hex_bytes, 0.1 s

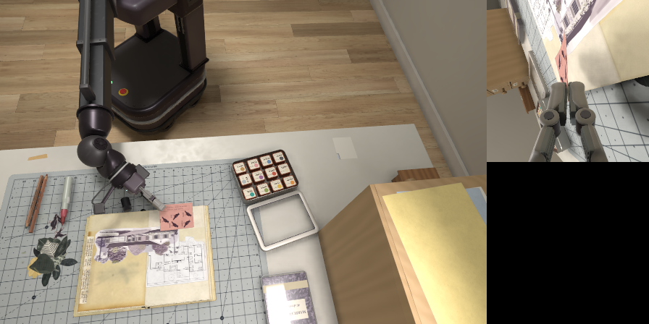R -159 719 249, 73 47 -50, -39 88 26, 1. Camera 1518, 6 88 46, 100 -6 0

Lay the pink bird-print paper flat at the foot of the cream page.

800800800800800800CE9
